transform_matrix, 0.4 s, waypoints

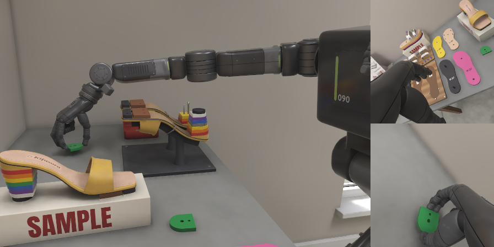R 726 -410 32, 0 0 -100, 98 22 0, 44, tips 15 15 125, 24 72 125, 7 76 125, -10 41 60, -21 40 55. L 326 264 315, 0 0 -100, -100 0 0, 96, tips 15 12 123, 21 -106 124, 4 -106 125, -13 -107 122, -28 -104 102. Base. Camera 708 535 343, -32 -91 -27, -94 33 1
right matrix: -0.219 0.976 -0.003 0.726 0.976 0.219 -0.004 -0.410 -0.004 -0.004 -1.000 0.032; gripper: 0.044; thumb: 0.015 0.015 0.125; index: 0.024 0.072 0.125; middle: 0.007 0.076 0.125; ring: -0.010 0.041 0.060; little: -0.021 0.040 0.055
left matrix: 0.001 -1.000 -0.004 0.326 -1.000 -0.001 0.000 0.264 0.000 0.004 -1.000 0.315; gripper: 0.096; thumb: 0.015 0.012 0.123; index: 0.021 -0.106 0.124; middle: 0.004 -0.106 0.125; ring: -0.013 -0.107 0.122; little: -0.028 -0.104 0.102
base: 0.000 0.000 0.000

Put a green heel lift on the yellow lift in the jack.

right matrix: -0.082 0.997 0.003 0.679 0.997 0.082 -0.002 -0.401 -0.002 0.003 -1.000 0.137; gripper: 0.029; thumb: 0.015 0.021 0.124; index: 0.024 0.069 0.125; middle: 0.007 0.073 0.125; ring: -0.010 0.041 0.061; little: -0.021 0.040 0.054
left matrix: 0.001 -1.000 -0.001 0.325 -1.000 -0.001 0.000 0.264 0.000 0.001 -1.000 0.315
